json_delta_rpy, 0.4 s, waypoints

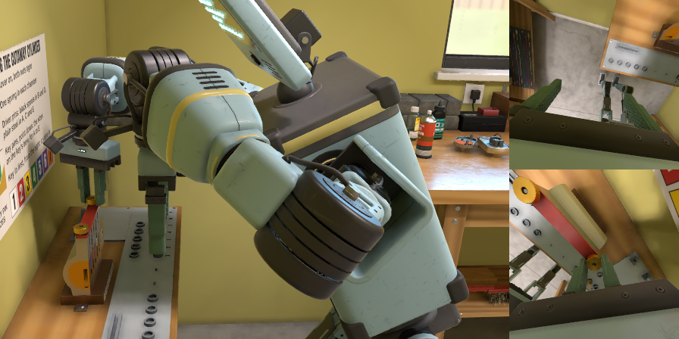R 505 -46 161, 0 0 -100, 90 -44 0, 24. L 352 307 267, 1 0 -100, 0 -100 0, 110. Base. Camera 310 1020 608, -12 -93 -34, -99 11 4

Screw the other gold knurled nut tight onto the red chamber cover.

{"right": {"position": {"x": 0.5, "y": -0.9, "z": 0.0}, "rotation": {"roll": 0.1, "pitch": -0.1, "yaw": -54.2}, "grip": 0.00}, "left": {"position": {"x": 0.3, "y": -0.2, "z": -0.3}}, "base": {"forward": 0.0, "left": -0.1, "turn_left": 0.0}}
